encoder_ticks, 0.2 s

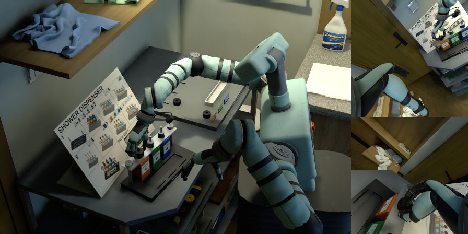R joints 108 32 -72 83 103 -71 43, 557 101 130, 0 -2 -100, 58 81 -2, 33, tips 12 16 104, 20 62 105, 5 62 105. L joints 130 132 -62 128 156 -120 72, 301 384 315, 0 0 -100, -100 0 0, 81, tips 13 10 103, 18 -89 104, 3 -90 105. Torso joints 159. Base. Camera 204 1410 1329, 13 -78 -61, -99 -15 -2
3280,2410,1233,2989,3220,1240,2534,33,12,16,104,20,62,105,5,62,105,3529,3545,1341,3506,3821,684,2869,81,13,10,103,18,-89,104,3,-90,105,159,0,0,2048

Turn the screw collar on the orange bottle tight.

3232,2391,1302,2923,3336,1218,2251,15,13,20,104,20,60,105,5,60,105,3529,3545,1341,3506,3821,684,2869,81,13,10,103,18,-89,104,3,-90,105,159,0,0,2048
